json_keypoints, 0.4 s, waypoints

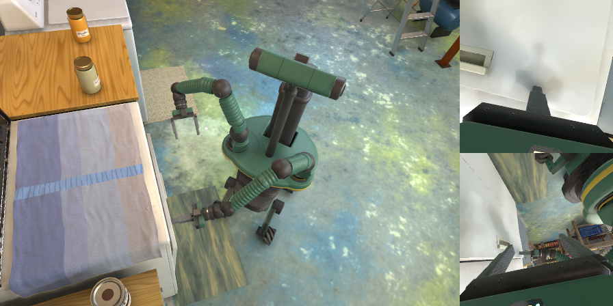R 221 -435 737, 60 60 -54, -71 70 0, 110. L 669 -238 697, 60 -77 -20, 79 62 0, 0. Base. Camera 1152 149 2112, -55 -19 -81, -45 89 10
{"right": {"points": [149.2, -507.0, 801.8, 266.8, -481.1, 737.7, 174.6, -389.5, 737.3]}, "left": {"points": [597.0, -145.2, 720.8, 677.3, -231.8, 697.0, 661.6, -244.1, 697.0]}, "base": [0.0, 0.0, 0.000]}

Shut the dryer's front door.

{"right": {"points": [149.2, -507.1, 802.1, 266.7, -481.0, 737.8, 174.4, -389.6, 737.5]}, "left": {"points": [609.7, -158.3, 720.2, 691.0, -244.4, 698.3, 675.1, -257.0, 698.2]}, "base": [0.0, 0.2, 0.000]}
